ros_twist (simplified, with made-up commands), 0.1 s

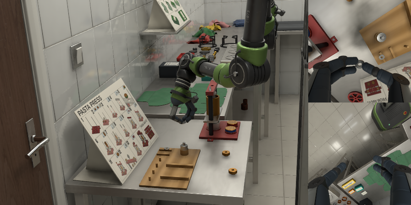R 62 -678 1111, 0 0 -100, 51 86 0, 64, tips 0 -41 145, 12 40 147, -12 40 147. L 378 -18 888, -4 -6 -100, 59 81 -7, 9, tips 0 14 130, 12 -11 130, -12 -13 131. Base. Camera 37 1556 1522, 26 -91 -32, -96 -26 -7

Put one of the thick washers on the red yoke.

right_twist: {linear: {x: 0.000, y: 0.000, z: 0.000}, angular: {x: 0.00, y: 0.00, z: 0.00}}
right_gripper: {position: 0.064}
right_thumb: {thumb_x: 0.000, thumb_y: 0.000, thumb_z: 0.000}
right_index: {index_x: 0.000, index_y: 0.000, index_z: 0.000}
right_middle: {middle_x: 0.000, middle_y: 0.000, middle_z: 0.000}
left_twist: {linear: {x: -0.072, y: -0.102, z: 0.222}, angular: {x: -0.03, y: -0.02, z: -1.34}}
left_gripper: {position: 0.000}
left_thumb: {thumb_x: 0.000, thumb_y: 0.000, thumb_z: 0.000}
left_index: {index_x: 0.000, index_y: 0.000, index_z: 0.000}
left_middle: {middle_x: 0.000, middle_y: 0.000, middle_z: 0.000}
cmd_vel: {linear: {x: 0.000, y: 0.000}, angular: {z: 0.00}}
